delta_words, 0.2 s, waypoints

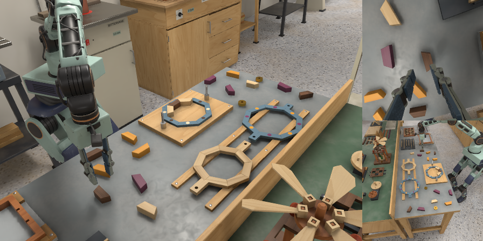R -252 580 616, -2 100 1, -73 -1 -69, 38. Base. Camera 662, -3 56 83, 100 5 0

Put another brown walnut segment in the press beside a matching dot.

R left 6 down 5 near 14 tipnear 1 ccw 1
